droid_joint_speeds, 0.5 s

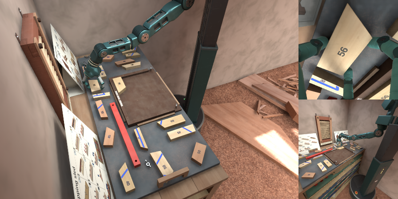R joints -38 60 34 -9 -54 -166, 596 385 48, 0 -1 -100, -89 -45 0, 74, tips 0 -47 152, 39 22 152, -39 22 152. Torso joints 678. Base. Camera 199 1278 872, 5 -69 -72, -100 -7 1

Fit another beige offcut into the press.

[0.00, -0.01, 0.05, 0.00, -0.04, -0.01, 0.63, 0.000, 0.010, -0.001, -0.007, -0.007, -0.002, 0.009, -0.008, -0.002, 0.000, 0.000, 0.000, 0.000]
